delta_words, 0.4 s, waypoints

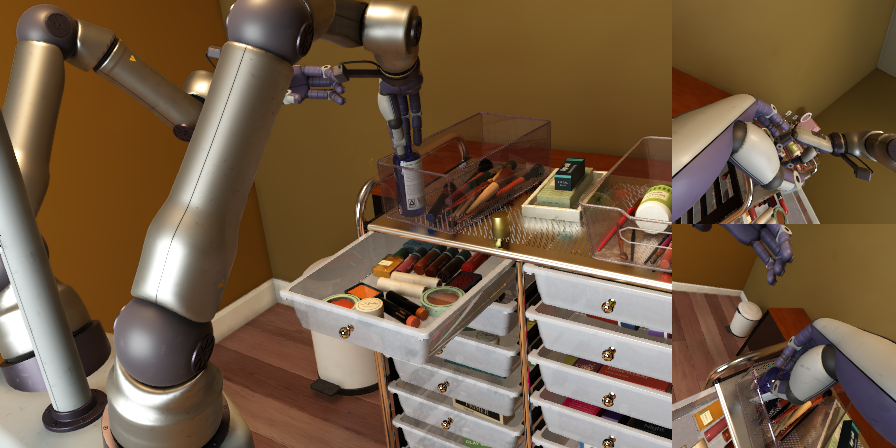R 51 419 1279, 2 100 2, 7 -2 100, 23, tips 16 30 137, 24 68 139, 5 71 138, -13 63 133. L -79 323 1344, 58 8 -81, -82 5 -58, 72, tips 17 -7 137, 27 -96 138, 5 -96 138, -16 -96 134. Camera 550, -6 39 92, 99 14 0

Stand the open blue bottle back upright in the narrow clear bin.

R right 0 open 21t500491500i501514500m500511499r498520500 Lt500500500i500501500m500500500r500499500
